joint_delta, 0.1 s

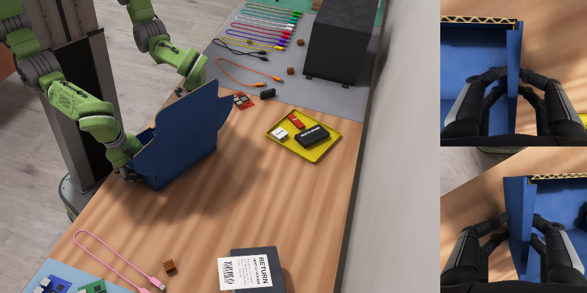R joints 1 -22 64 60 59 -121 -46, 486 -130 28, 8 30 -95, 0 95 30, 13, tips 19 -15 144, 18 14 144, -18 15 144, -18 -13 143. L joints -14 -10 46 73 46 -132 -28, 490 105 23, 8 2 -100, 0 100 2, 3, tips 19 7 143, 18 -11 144, -18 -11 145, -18 7 144. Torso joints 754. Base. Camera 1150 -503 891, -47 51 -72, 71 70 3

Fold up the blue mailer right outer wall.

R516517500471533481497487t500513494i500482492m500477489r500520490 L498499499502495501500497t500474482i500531484m500530484r500460464 B500500500
